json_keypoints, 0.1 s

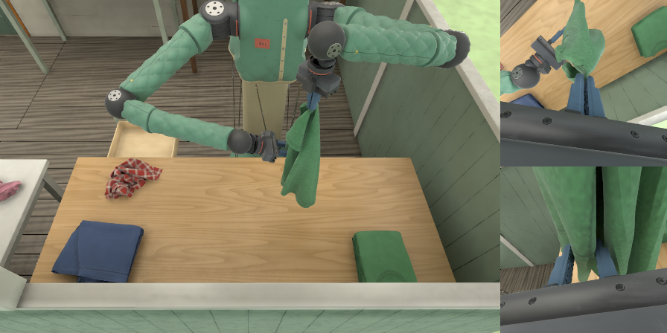R 654 53 1178, -8 94 -34, 100 8 0, 29. L 708 74 1462, 0 0 -100, 75 66 0, 2. Base. Camera 1387 -121 2116, -57 1 -82, 2 100 1
{"right": {"points": [663.7, -59.4, 1219.1, 629.7, 51.1, 1178.5, 678.8, 55.1, 1178.4]}, "left": {"points": [708.0, 74.0, 1581.9, 716.7, 81.6, 1461.9, 699.8, 66.7, 1461.8]}, "base": [0.0, 0.0, 0.000]}

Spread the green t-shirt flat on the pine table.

{"right": {"points": [666.7, -59.3, 1232.7, 632.7, 51.2, 1192.2, 681.7, 55.2, 1192.0]}, "left": {"points": [707.9, 74.1, 1582.1, 717.0, 82.1, 1462.1, 699.4, 66.5, 1462.1]}}
